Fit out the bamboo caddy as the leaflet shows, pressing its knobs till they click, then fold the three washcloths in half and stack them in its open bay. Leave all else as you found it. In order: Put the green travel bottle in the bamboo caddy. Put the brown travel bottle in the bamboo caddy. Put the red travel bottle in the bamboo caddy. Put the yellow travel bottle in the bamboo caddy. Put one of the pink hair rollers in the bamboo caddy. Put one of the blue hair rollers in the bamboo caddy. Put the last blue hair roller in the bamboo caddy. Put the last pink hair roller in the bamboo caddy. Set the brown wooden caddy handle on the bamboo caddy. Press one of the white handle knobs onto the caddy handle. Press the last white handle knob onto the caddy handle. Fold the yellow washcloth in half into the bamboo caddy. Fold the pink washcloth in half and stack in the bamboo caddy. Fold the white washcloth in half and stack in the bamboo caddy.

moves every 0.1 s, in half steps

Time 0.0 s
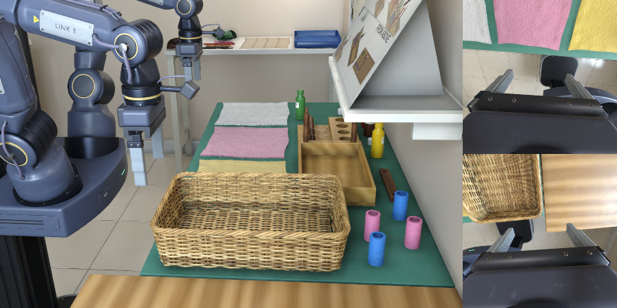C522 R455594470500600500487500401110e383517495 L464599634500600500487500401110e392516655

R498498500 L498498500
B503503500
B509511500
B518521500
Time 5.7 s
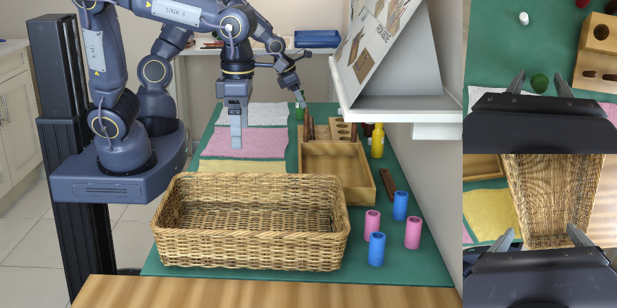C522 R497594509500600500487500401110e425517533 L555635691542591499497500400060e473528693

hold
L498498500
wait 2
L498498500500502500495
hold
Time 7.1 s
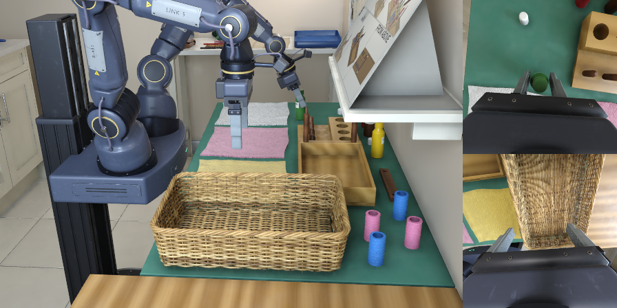C522 R497594509500600500487500401110e425517533 L554635691543590498497500400040e472528693

L498498500500500500495
hold
L500500500500500500495
hold
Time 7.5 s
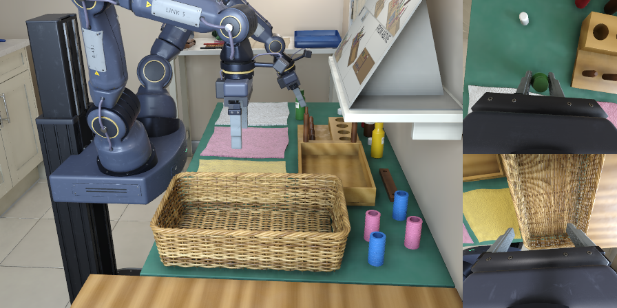C522 R497594509500600500487500401110e425517533 L554635691543591499497500400033e472528693

L498498500
L498498500500500500495
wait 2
L500488500
L500474498
L502458494
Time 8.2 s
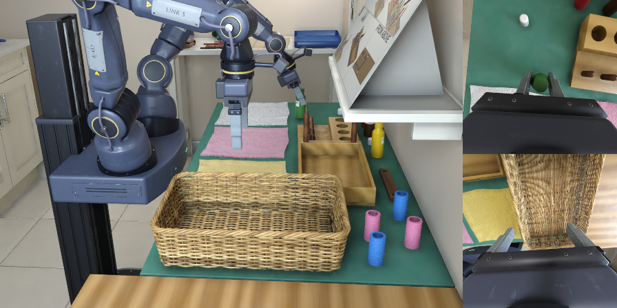C522 R497594509500600500487500401110e425517533 L555633691542591499497500400033e471527693

L504448490
L515450477
L526456461
L536466446
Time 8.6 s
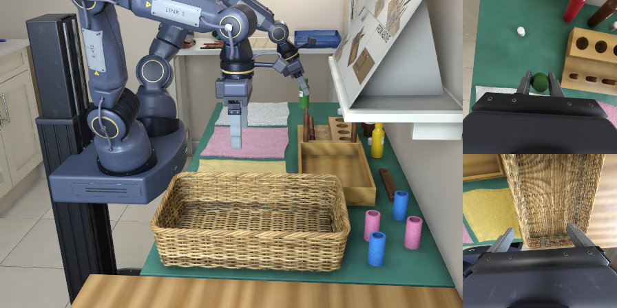C522 R497594509500600500487500401110e425517533 L558623686542591499497500400033e469525690

L543470434
L543476428500502500500
L541480426500504498500
L539488424500504498500
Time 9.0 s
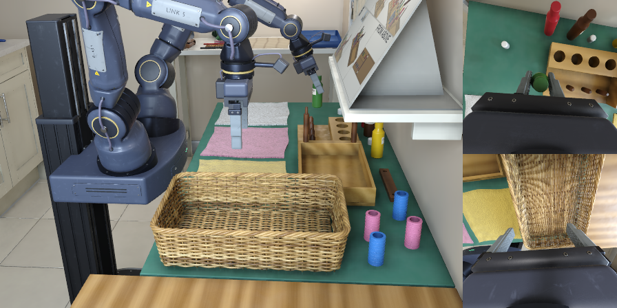C522 R497594508500600500487500401110e425517533 L567618671542591498495500400033e475526683

L538496422500506500500
L538500420500508500500
L538502422500508500500
L533504429500506498500
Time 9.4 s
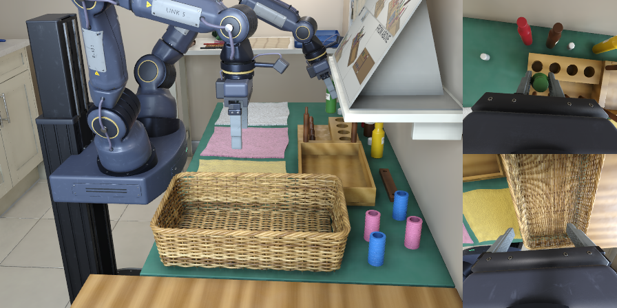C522 R497594508500600500487500401110e425517533 L576618654542591496490501400033e483530675

L529508437498506498500
L520514457
L511522476500502500500
L507520488
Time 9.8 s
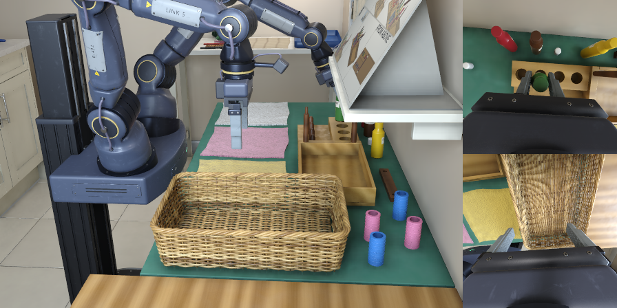C522 R497594508500600500487500401110e425517533 L580621644542591495488500401033e488534669

L504514492
L500506496500500500504
hold
hold
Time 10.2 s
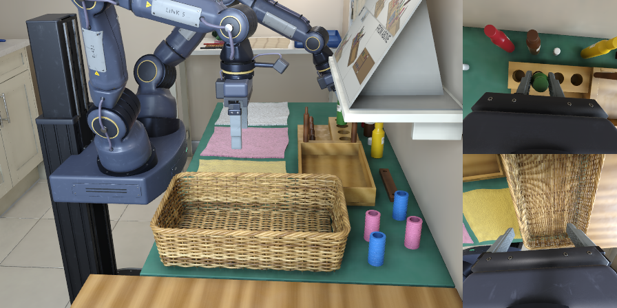C522 R497594508500600500487500401110e425517533 L581623642542591495487500401033e490535668

L498498502
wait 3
L498500502
L498504502498500500500
L498508502
L498510502
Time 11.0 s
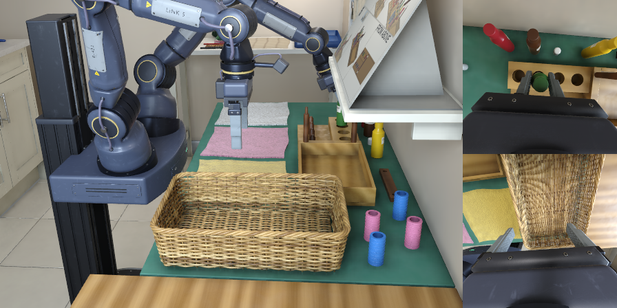C522 R497594508500600500487500401110e425517533 L581625643542591494487500401033e490536668

L498512502
L498516502
L496522502
L496522502
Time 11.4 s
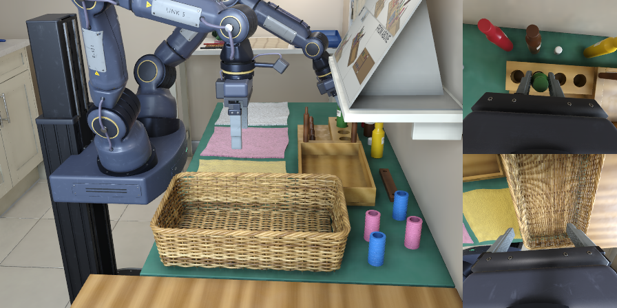C522 R497594508500600500487500401110e425517533 L581628643542590494487500401033e491537668

L496520502
L496514500
L498506500
hold
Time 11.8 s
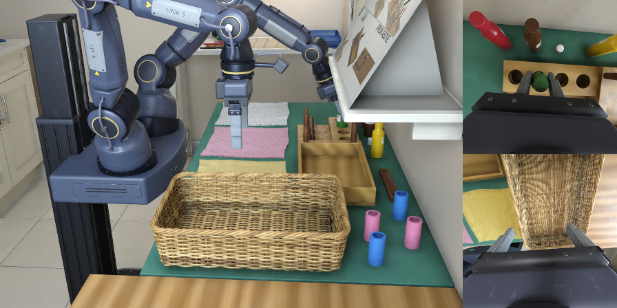C522 R497594508500600500487500401110e425517533 L581632642542591494487500401033e493538667

hold
L496498502500500500519
hold
hold
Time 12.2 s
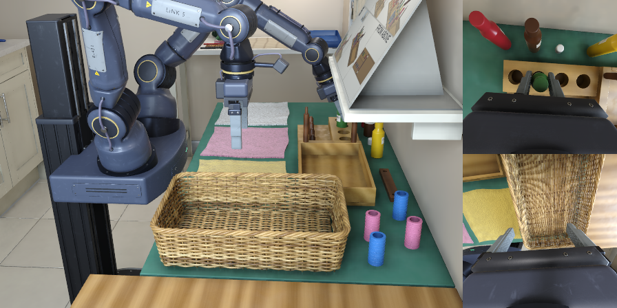C522 R497594508500600500487500401110e425517533 L581632642542590494487500401036e492538667

hold
hold
hold
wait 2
L498484502
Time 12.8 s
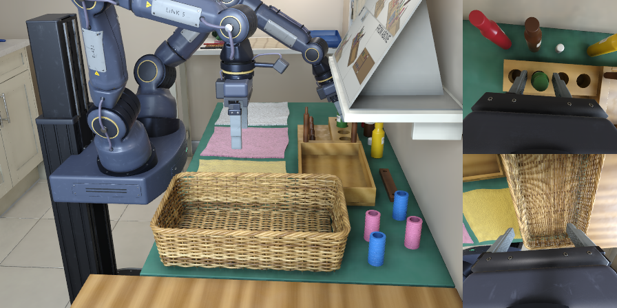C522 R497594508500600500487500401110e425517533 L581632643542591494487500401052e492538667

L498468502
L498450500
L496440500
L502436502500498500500
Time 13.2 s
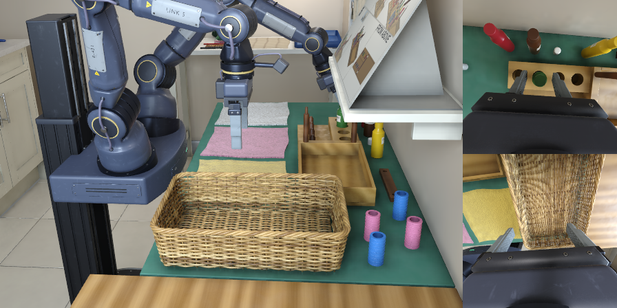C522 R497594508500600500487500401110e425517533 L581622643542591494487500401052e489535668

L514442505
L538454510
L557470515
L558494513
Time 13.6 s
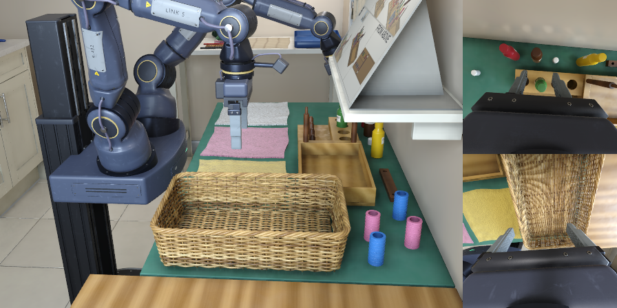C522 R497594508500600500487500401110e425517533 L588613644542591495488500401052e492537668

L548514508
L540528504
L536536504
L526532501
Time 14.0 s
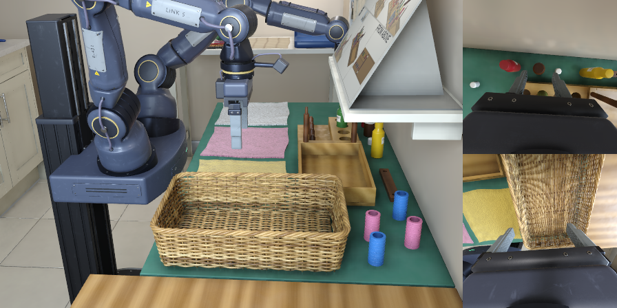C522 R497594508500600500487500401110e425517533 L598618645542591495488500401052e499546666

L518522503
L508510500
hold
hold
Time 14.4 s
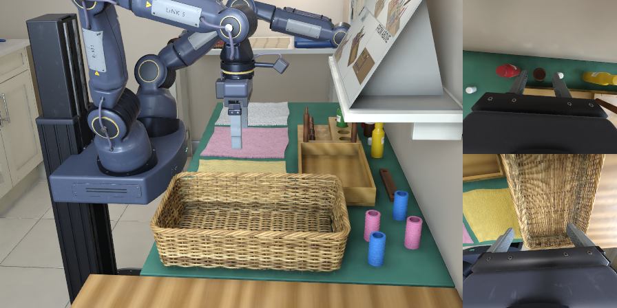C522 R497594508500600500487500401110e425517533 L601621645542591495488500401052e502550666

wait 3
L498498502
hold
hold
L502502500500500500497
L504508500500500500495
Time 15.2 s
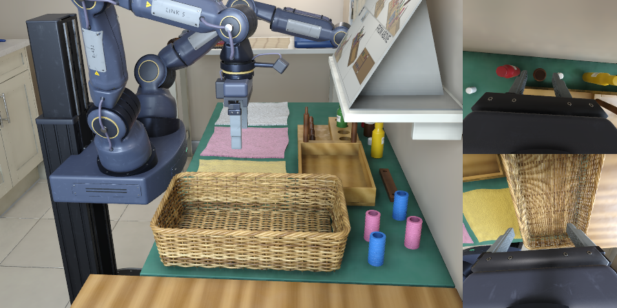C522 R497594508500600500487500401110e425517533 L601622645542591495488500401051e502550666

L506516500
L506520500500502500495
L506518500
L504512500
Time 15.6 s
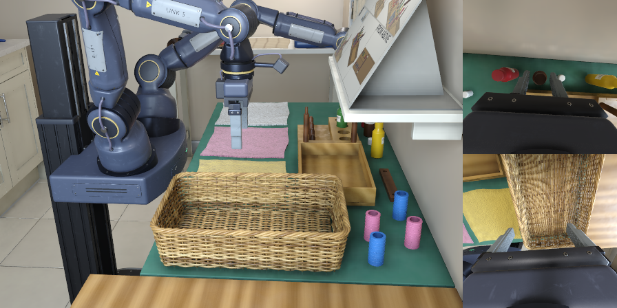C522 R497594508500600500487500401110e425517533 L603626645542591495487500401042e504553665

L502506500
hold
hold
L498498500500500498497
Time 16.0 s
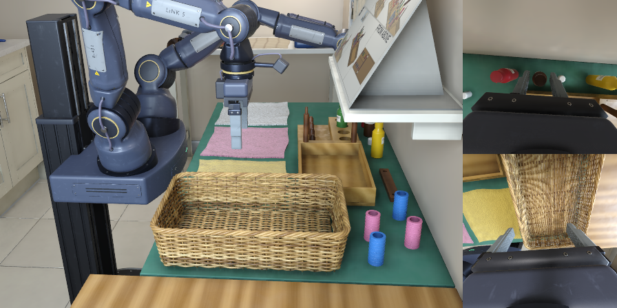C522 R497594508500600500487500401110e425517533 L603626645542591495487500401042e504554665

L498498500500500498497
hold
hold
L498498502500500500494
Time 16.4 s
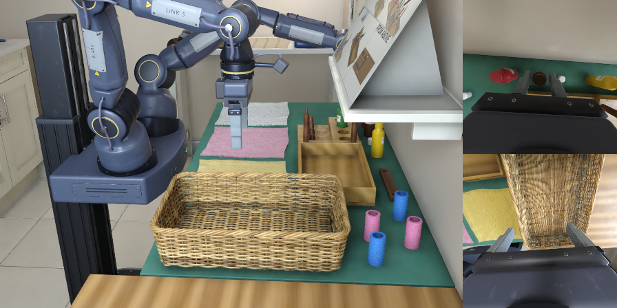C522 R497594508500600500487500401110e425517533 L603626645542590495487500401033e504554665

hold
L498498502500500500494
hold
L498498500500500500494
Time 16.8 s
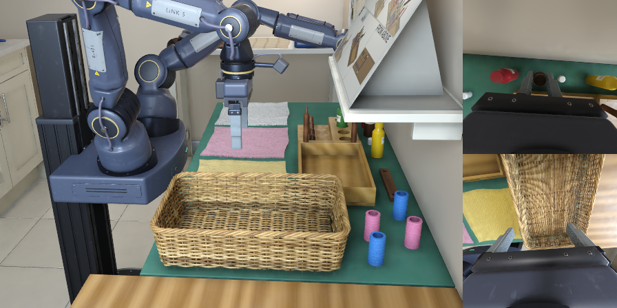C522 R497594508500600500487500401110e425517533 L603626645542590495487500401025e504554665

hold
L498498502500500500494
hold
L498498502500500500494
hold
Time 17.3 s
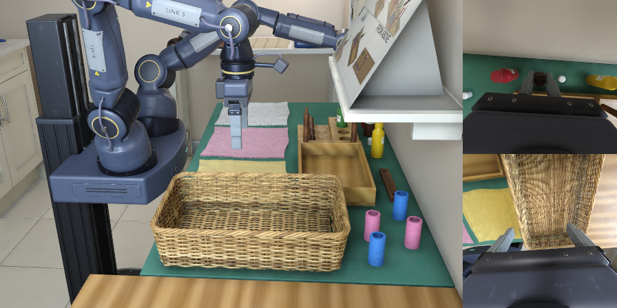C522 R497594508500600500487500401110e425517533 L603626645542591495487500401024e504554665

hold
L498488502
L498474502
L498458504
L496450506
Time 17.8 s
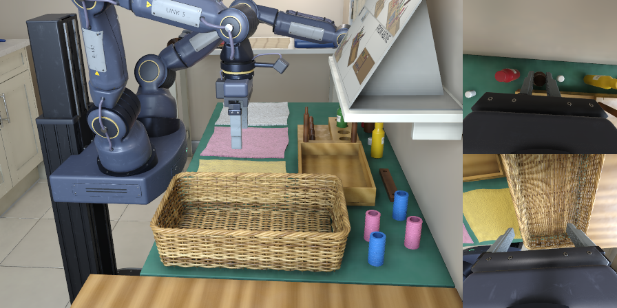C522 R497594508500600500487500401110e425517533 L603622645542591495487500401024e503552665

L495450512
L491456520
L481470533
L470482543
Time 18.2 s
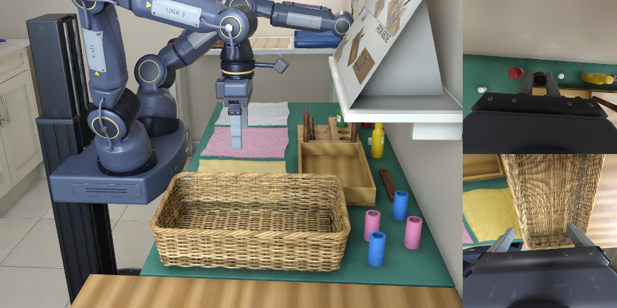C522 R497594508500600500487500401110e425517533 L601613649542591495487500401024e500548668

L458490540
L449496530
L441498517
L440502509
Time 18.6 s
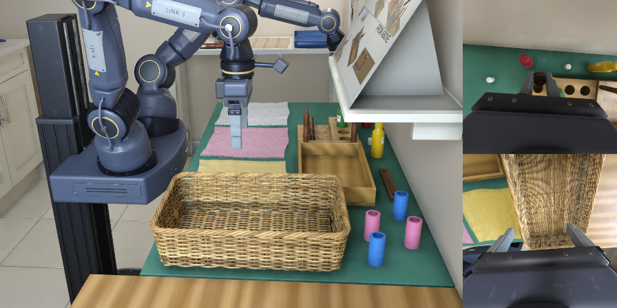C522 R497594508500600500487500401110e425517533 L592612656542590495487500401024e492538674

L446506506
L458510504
L474510503
L488508501
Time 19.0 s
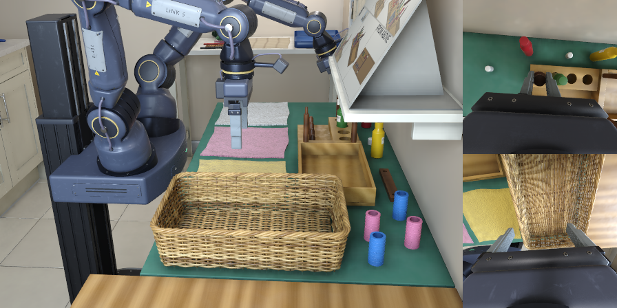C522 R497594508500600500487500401110e425517533 L583614657542590495487500401024e486533676

L496506502
hold
hold
hold
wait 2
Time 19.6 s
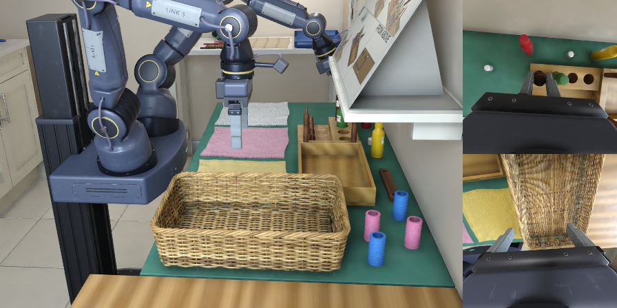C522 R497594508500600500487500401110e425517533 L582615657542591495487500401024e486533676

L498498500
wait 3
L498500500
L498502498
L498506498
L498508500
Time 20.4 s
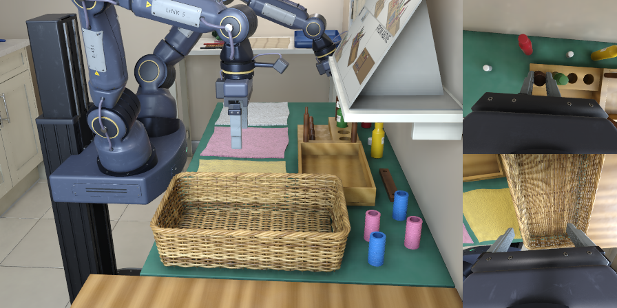C522 R497594508500600500487500401110e425517533 L582616656542591495487500401024e487533676

L498510502
L500512502
L500516502
L498518500
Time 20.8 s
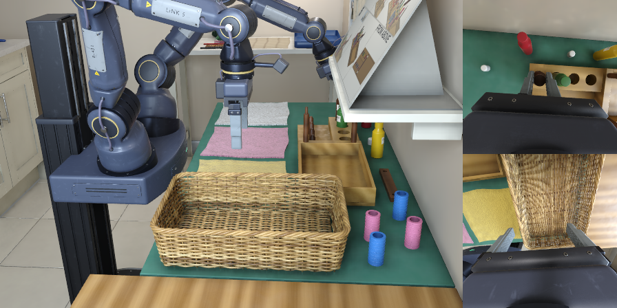C522 R497594508500600500487500401110e425517533 L583620657542591495487500401024e488535676

L496520500
L498516500
L498512502
hold
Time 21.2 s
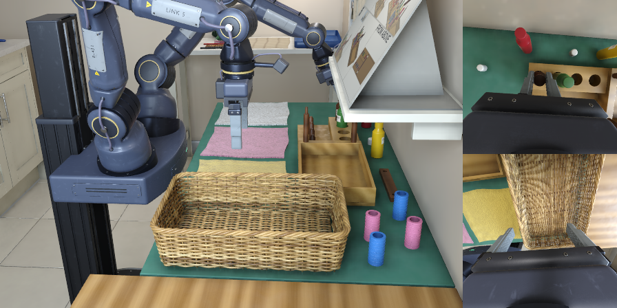C522 R497594508500600500487500401110e425517533 L582623657542591495487500401024e489536676

hold
hold
L498500500500500500519
hold
hold
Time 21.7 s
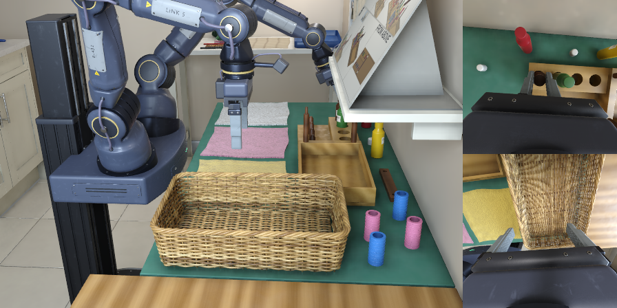C522 R497594508500600500487500401110e425517533 L582623657542591495487500401031e489535676

hold
hold
hold
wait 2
L500488502
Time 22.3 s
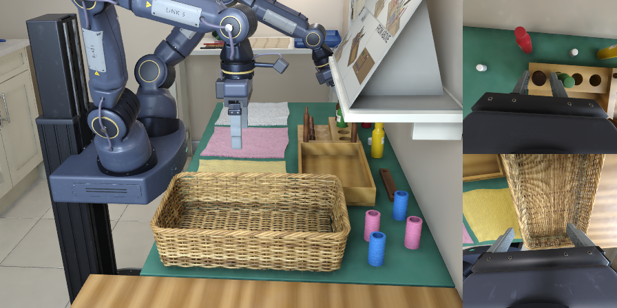C522 R497594508500600500487500401110e425517533 L582623657542591495487500401043e489536676

L502476502
L508464502500498500500
L516462505
L533474515
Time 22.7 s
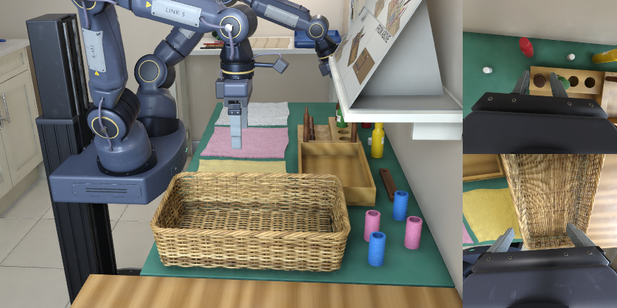C522 R497594508500600500487500401110e425517533 L586616657542591495488500401043e488535675

L549492528
L557502533
L559506533
L549512524
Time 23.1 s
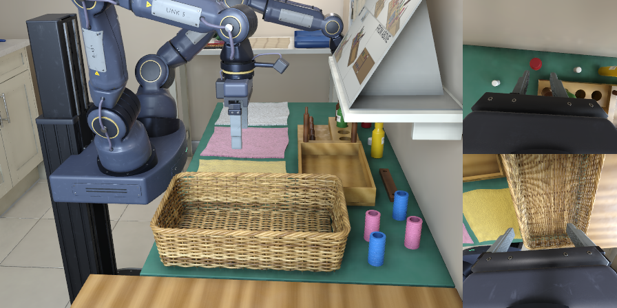C522 R497594508500600500487500401110e425517533 L598617664542591495488500401043e496544676

L535518516
L524522509
L518522503500500500497
L514524501
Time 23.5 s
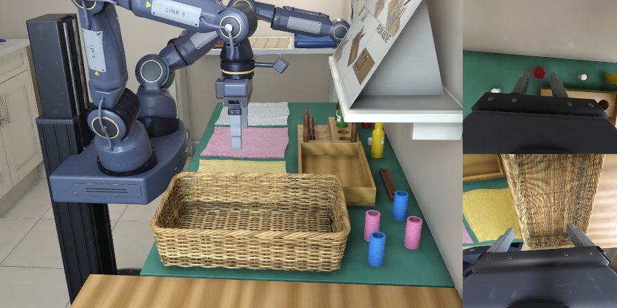C522 R497594508500600500487500401110e425517533 L603622665541591495488500401043e502552676

L514526503
L512522503
L506514500
L502504500
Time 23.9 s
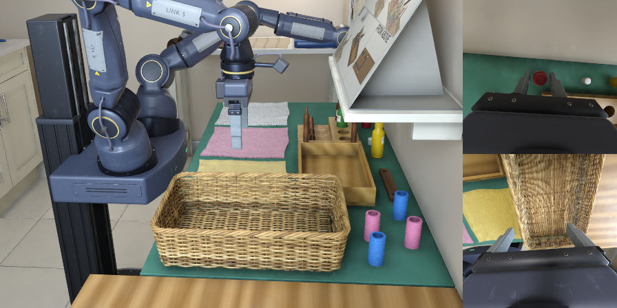C522 R497594508500600500487500401110e425517533 L606626665542591495488500401040e505556675

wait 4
L498498500500500500494
hold
hold
hold
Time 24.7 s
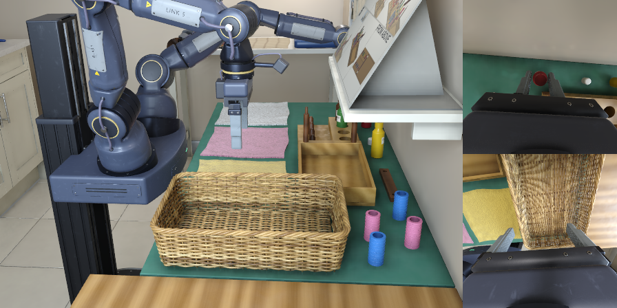C522 R497594508500600500487500401110e425517533 L606626665542591495488500401034e505557675

L498498502500500498494
hold
L498498502500500500494
hold
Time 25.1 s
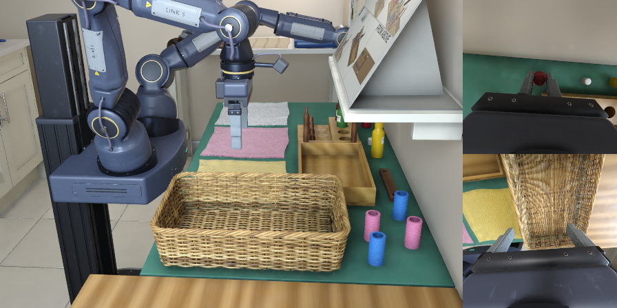C522 R497594508500600500487500401110e425517533 L606626665542591495488500401025e505556675

L498500500500500500494
hold
hold
hold
L498490500500500500494
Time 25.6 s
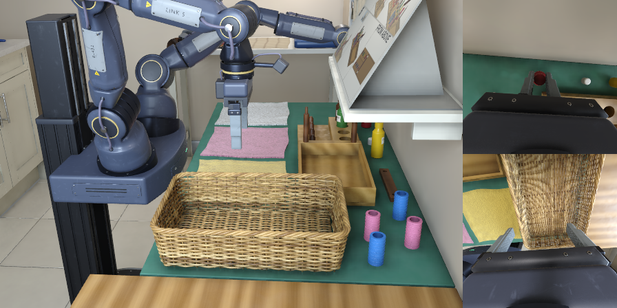C522 R497594508500600500487500401110e425517533 L606626665542591495488500401023e505556675

L496476498
L494454494
L492442492
L489444481
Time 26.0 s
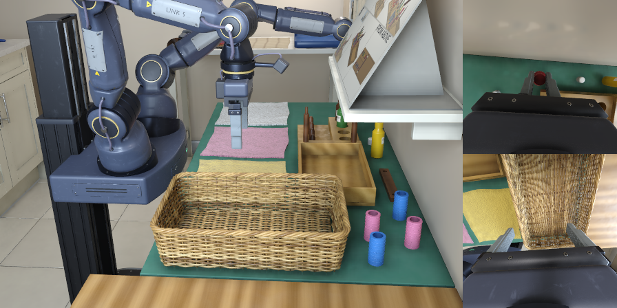C522 R497594508500600500487500401110e425517533 L605618664542591495488500401022e503553674

L483456469
L474470449
L467482432
L467490420
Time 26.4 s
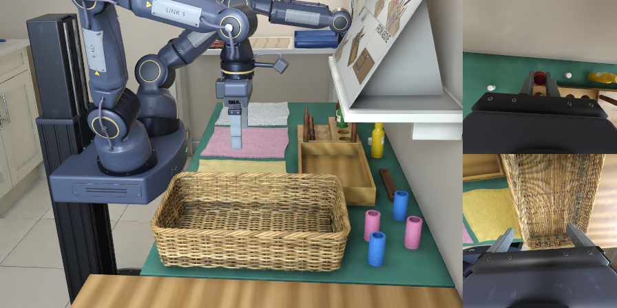C522 R497594508500600500487500401110e425517533 L601612654542591495488500401022e499546670

L472496417
L474498417
L478500419
L478500417e500500464
